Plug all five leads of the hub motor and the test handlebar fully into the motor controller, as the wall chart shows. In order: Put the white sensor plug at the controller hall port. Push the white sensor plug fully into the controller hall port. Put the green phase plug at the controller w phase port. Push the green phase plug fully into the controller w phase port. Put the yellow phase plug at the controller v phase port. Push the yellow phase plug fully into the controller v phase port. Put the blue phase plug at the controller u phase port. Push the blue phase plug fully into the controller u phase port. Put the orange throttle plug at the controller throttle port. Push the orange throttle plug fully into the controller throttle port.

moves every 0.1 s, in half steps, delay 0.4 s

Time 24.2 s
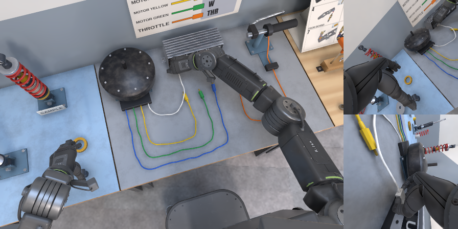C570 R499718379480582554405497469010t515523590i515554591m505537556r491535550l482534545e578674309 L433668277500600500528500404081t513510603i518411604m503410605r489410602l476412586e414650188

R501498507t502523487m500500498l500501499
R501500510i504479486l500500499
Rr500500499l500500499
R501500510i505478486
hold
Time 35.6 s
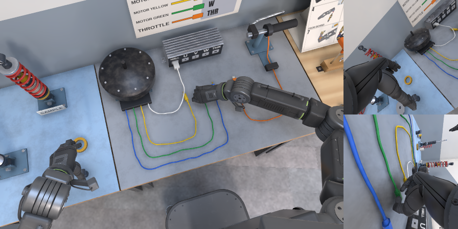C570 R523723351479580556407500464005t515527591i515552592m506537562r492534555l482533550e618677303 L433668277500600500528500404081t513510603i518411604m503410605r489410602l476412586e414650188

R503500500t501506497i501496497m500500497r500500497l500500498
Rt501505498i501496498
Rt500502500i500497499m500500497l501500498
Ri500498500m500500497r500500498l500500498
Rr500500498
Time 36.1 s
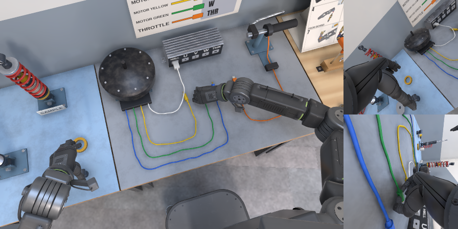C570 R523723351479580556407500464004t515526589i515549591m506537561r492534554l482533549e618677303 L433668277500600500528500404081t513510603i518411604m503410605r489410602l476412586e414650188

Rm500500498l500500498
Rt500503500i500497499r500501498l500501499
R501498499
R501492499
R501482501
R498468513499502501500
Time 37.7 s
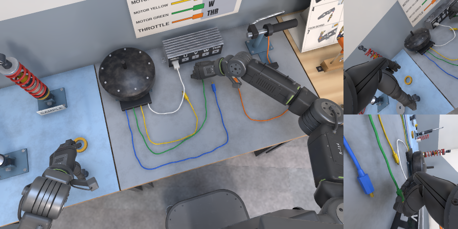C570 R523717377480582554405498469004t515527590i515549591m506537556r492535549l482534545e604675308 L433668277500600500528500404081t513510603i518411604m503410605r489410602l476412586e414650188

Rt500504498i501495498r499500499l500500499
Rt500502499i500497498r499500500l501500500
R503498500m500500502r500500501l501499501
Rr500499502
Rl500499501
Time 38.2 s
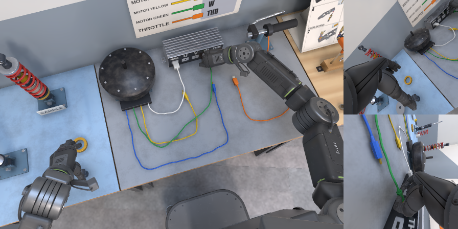C570 R531717385481581555404498471004t514527590i515549592m506538553r492536547l482535543e601674309 L433668277500600500528500404081t513510603i518411604m503410605r489410602l476412586e414650188

hold
R501500499
R500500503
R500500506
R498498507
R498498507
R500498506
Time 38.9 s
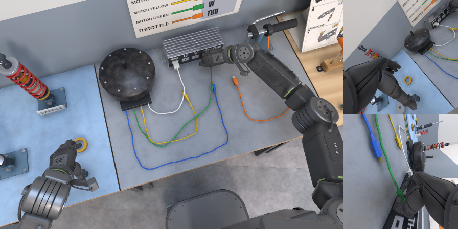C570 R531717386481581555404498471004t514526590i515549591m506538555r491535549l482534544e601674309 L433668277500600500528500404081t513510603i518411604m503410605r489410602l476412586e414650188

R500498503
R501498501
hold
hold
R501498501
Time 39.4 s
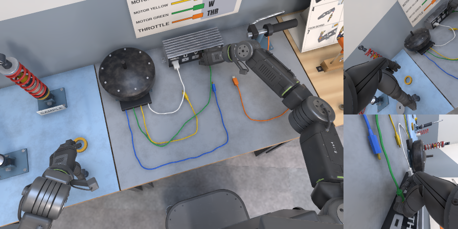C570 R530717388481581555404498471004t515526590i515549591m506538555r491535549l482534544e598674310 L433668277500600500528500404081t513510603i518411604m503410605r489410602l476412586e414650188

R501500504t500506498i501494498m500499501r500500501l501500501
R500498506t501511495i502490495
R500498506t502517492i503485491m499500500r500501499l500501500
R500498506t502520489i504483488m500501498l500501499
R501500507t502521488i504481486r500501498l500501498
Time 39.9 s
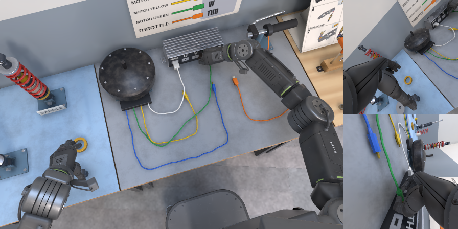C570 R530717388481581555404498471004t515526590i515549591m506537555r491535549l482534545e598674310 L433668277500600500528500404081t513510603i518411604m503410605r489410602l476412586e414650188

Rt502522486i505480485
Rm500500499r500500498
Ri505480485
Rm500500499
hold
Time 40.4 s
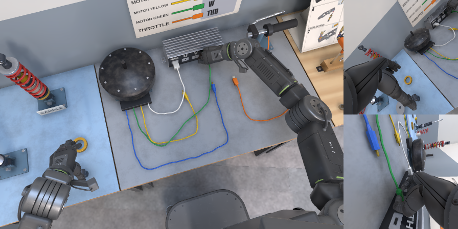C570 R530717389481581555404498471004t516527590i515549591m506538554r492536548l482535543e596673310 L433668277500600500528500404081t513510603i518411604m503410605r489410602l476412586e414650188

Rt501517490i504484489
Rt500506497i501494497
R503498500t500499500i500501500
Rt500498500
R503498497t500497500i500502500
Rt500497500i500502500
R504496493501500501500i500503500e511496500
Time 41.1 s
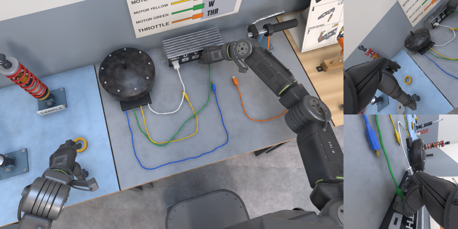C570 R530717389481581555404498471004t516527590i515549591m506538553r492536547l482535543e596673310 L433668277500600500528500404081t513510603i518411604m503410605r489410602l476412586e414650188

R506496483510500502500t500499500m500500501r500500501l500500501
R511498473517500503500t499501500m500499505r500500503
R512500466523498504500m500500505r500499503l500498504
R512502466523498504500t499502500i500497500m500499508r500498507l501498506
R506500478517498503500t499505500i500495500
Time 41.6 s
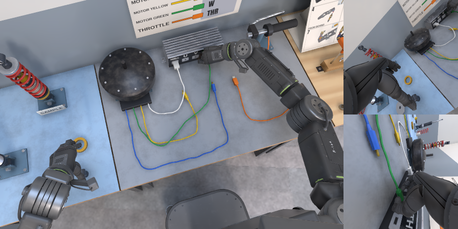C570 R530717388481580557404498471009t516524590i515553591m506538553r492536547l482535543e599673310 L433668277500600500528500404081t513510603i518411604m503410605r489410602l476412586e414650188

R502500490i500496500
R499500501l500500501
R498498507
R497498511t500499499i500499499
R497498514t501503498i501495498m500500499r500500499l500500499
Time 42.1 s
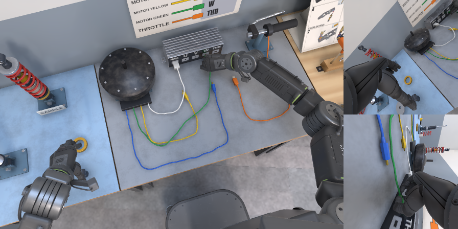C570 R532717383479571567404500470002t514528590i515549592m506536562r492534555l482533550e610676306 L433668277500600500528500404081t513510603i518411604m503410605r489410602l476412586e414650188

R497500517t500499500i500499500m499501500r500500501l501500500
R498500518t500503500i501497499m500500499r500500499l500500499
R496500523t499504499i500496499m500500497r500500497l500500498
R498500524i500497499r500500497l501500498
R498500521m500500497r500500498l501501498
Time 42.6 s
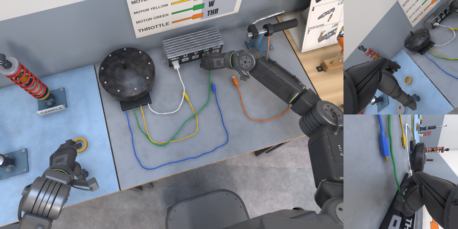C570 R531717386479571567405500470000t516530589i516546590m505536562r492534555l482533549e607676307 L433668276500600500528500404081t513510603i518411604m503410605r489410602l476412586e414650188

Rt498502501i500499502m500500497r500500498l501501498
Rt498501501r500500498
Rm500500497r500500498l500500498
Ri500500502r500501498l500500498
Rt497500501i499501502m500501498
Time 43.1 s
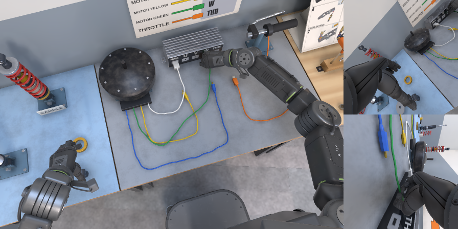C570 R530717387479571567405500470000t517532588i516545588m506536558r492534552l483534547e603676308 L433668276500600500528500404081t513510603i518411604m503410605r489410602l476412586e414650188

R501500507m500501500
R503500497t497499502m500500501r500501501l500500501
R505500490m500500502
R503496483r500500501
R502482476t498498501i499503501m500500502r500500502l500500501
R497462467t499495501i499507501m500499503l500499503
R483446447497498500500t500493500i499509501m500499504l500499503e534472501
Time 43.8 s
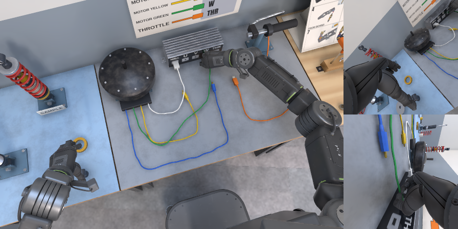C570 R531717387479571567405500470000t517532589i516545589m506537555r492535550l482534545e605676308 L433668277500600500528500404081t513510603i518411604m503410605r489410602l476412586e414650188

R466440425496496498500t500494501i499507501r500500502l500499503e531466504
R452452405492494497500t500496500m500501503e523470504
R444466396489492497500e511480503
R439482390489490497500i500501500r500500502l500500501
R439496390489490497500
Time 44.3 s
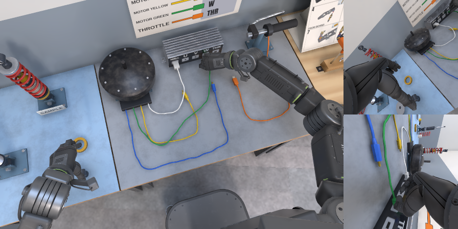C570 R529711380479571567405500470007t514525590i515553591m506536560r492535552l482533548e612672307 L433668277500600500528500404081t513510603i518411604m503410605r489410602l476412586e414650188

R443510398489492497500
R449524410489492497500r500499501
R461534432492494497500
R475538455493494498500
R489528477
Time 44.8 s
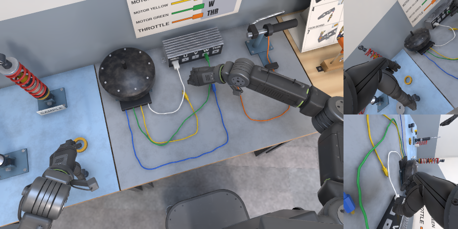C570 R516706357477576560407500464011t514523590i514556592m506537562r492535555l482532550e613670308 L433668277500600500528500404081t513510603i518411604m503410605r489410602l476412586e414650188

hold
R502504496
hold
hold
R510520490500490500500t500502500i500497500
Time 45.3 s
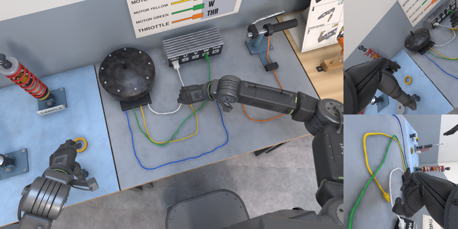C570 R509712346476580555408500461011t514523590i514556592m506537562r492534556l482532550e610674307 L433668277500600500528500404081t513510603i518411604m503410605r489410602l476412586e414650188

R518540481500480500500i500498499
R519552482500480500500t501505499i501495498m500500498r500500498l501501498
R513546488t500504500i500496500m500500501r499500500l501500500
R507534493i500496501
R503522494i501496501r500500501l500500501
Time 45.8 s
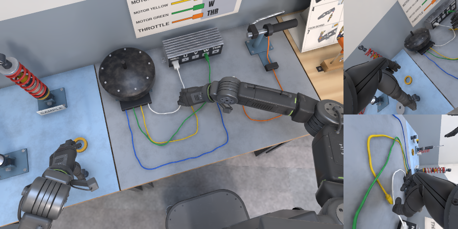C570 R510716344474580554410500456009t514524590i515554592m506537562r492534556l482532550e611675307 L433668277500600500528500404081t513510603i518411604m503410605r489410602l476412586e414650188

Rt500501500i501495500
Rt500502500i501495500
R503502500t500503500i500495500
Rt500504500i500495500
Rt500504500i500496499
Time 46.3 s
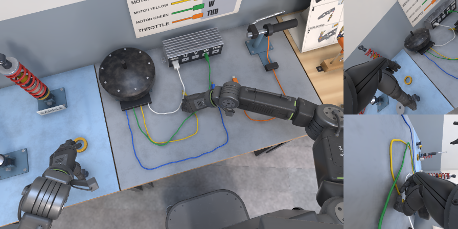C570 R511723342471580552413500452002t514528590i516548592m506537563r492534556l482533550e611678305 L433668277500600500528500404081t513510603i518411604m503410605r489410602l476412586e414650188

Rt500504500i501496499
Rt500500499i500497499
Rt501503498m500500499
Rt501506497i501494497m500500497r500500498l500500498
R504500502t501508496i501493496
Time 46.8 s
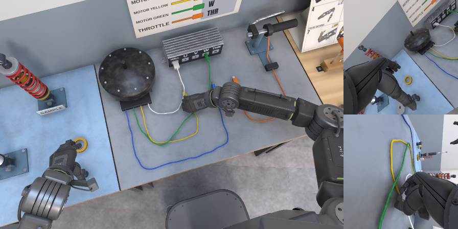C570 R511723342471580552413500452000t514531591i516544592m506537563r492534556l482533550e611678305 L433668276500600500528500404081t513510603i518411604m503410605r489410602l476412586e414650188

R513488505m500500497r500500497l501500498
R524478511m500500497l501501498
R538478520t501506497i501494497r500500498
R547486524t501504498i501496498m500500497r500500498l500500498
R546504523i501497498r500500498l500500498
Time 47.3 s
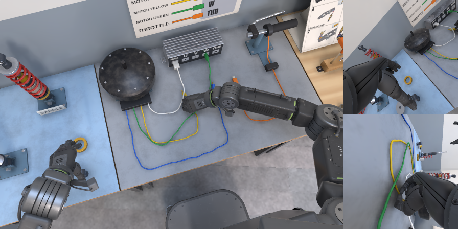C570 R512723343471580552413500452000t514531590i516544592m506537560r492534553l482533548e612678305 L433668277500600500528500404081t513510603i518411604m503410605r489410602l476412586e414650188

R535516517
R521514511t500501499i500500499m500500501r499500500l500500501
R510504505t500496500i499507500m499499504r500500502l500500503
R504492499t500493500i498511500m499500505r500500505l500499503e503490503
R501484499t500493500i498510500m500500505l500500501
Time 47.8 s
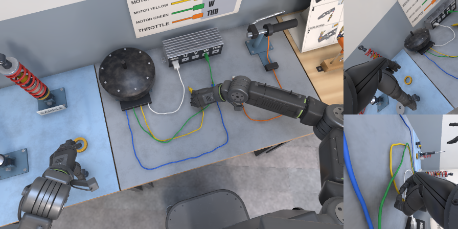C570 R520722347471580552413500452000t515531591i516544592m506537556r492534550l482534545e617676304 L433668277500600500528500404081t513510603i518411604m503410605r489410602l476412586e414650188

R499468501i499506500m500500502r500500502l500500501
R496454507m500500501r500500501l500500501
R489452521m500500501
R483460529l500500501
R485476525
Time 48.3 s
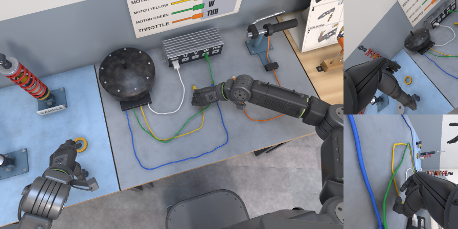C570 R521720348471580552413500452010t514524590i514555591m505537562r492534555l482533548e618675304 L433668277500600500528500404081t513510603i518411604m503410605r489410602l476412586e414650188

hold
Rl501500501
hold
hold
R498522510500516500500
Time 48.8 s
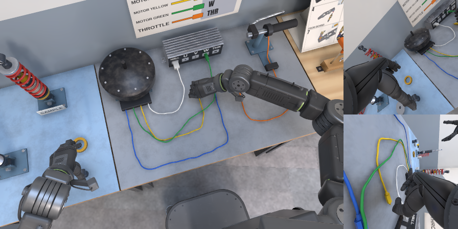C570 R518713353471580552413500452011t514523590i514556592m505537563r492534555l482533549e614672306 L433668277500600500528500404081t513510603i518411604m503410605r489410602l476412586e414650188

R494542520501528501500
R494552517501526501500
R497544511t500502500i500497500
R500534503t500505500i500495500
R500520500i501495500
R501510499i501495500
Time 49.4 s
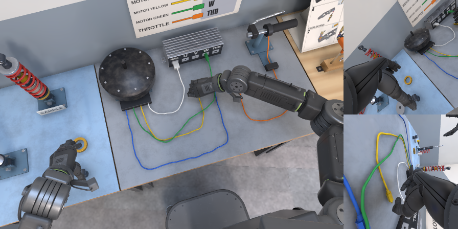C570 R518717355476580555408500460011t514523590i514556592m505537563r492533556l483533550e613674306 L433668277500600500528500404081t513510603i518411604m503410605r489410602l476412586e414650188

Ri501495500
Rt500497500i500499500
Rt500500499i500498498m500500499r500500499l500500499
Rt501504498i501496497m500500497r500500497l500500498
Rt501503498
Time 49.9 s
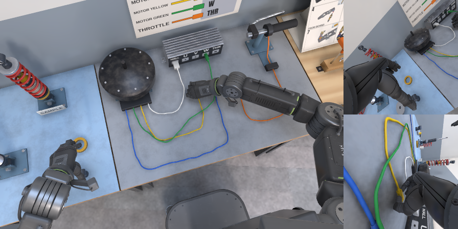C570 R517723356478580556407500464004t514527590i515551592m505537563r492533556l483533550e612677306 L433668277500600500528500404081t513510603i518411604m503410605r489410602l476412586e414650188

Rt500503499i500497499m500500497l500500498
Rm500500497r500500498l500500498
Ri500497499r500500498
Ri501496499m500500497r500500498l500500498
hold
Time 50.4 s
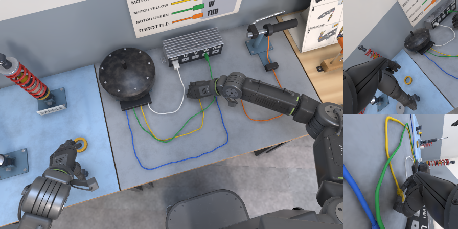C570 R517723356478580556407500464004t515527589i516549591m505537559r492533553l482533548e612677306 L433668277500600500528500404081t513510603i518411604m503410605r489410602l476412586e414650188

hold
R503492500m500501499r500501499l500501499
R503484500
R501468504500502500500t501504499i500496498r500501499l500501499
R500460514500504500500m500500499r500501499
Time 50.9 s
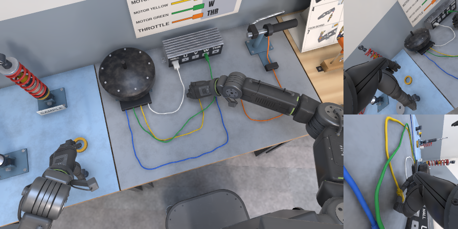C570 R517723356478580556407500464004t514527590i516549591m505537556r492533550l482533545e612677306 L433668277500600500528500404081t513510603i518411604m503410605r489410602l476412586e414650188

R496464542499506501500
R495478568497506503500e460482518
R498490586496508501500e446490518
R505496591497508503500t500505498i501495498r499501499l500500499e443494515
R518500581499508501500t500506498i501494498m500500499
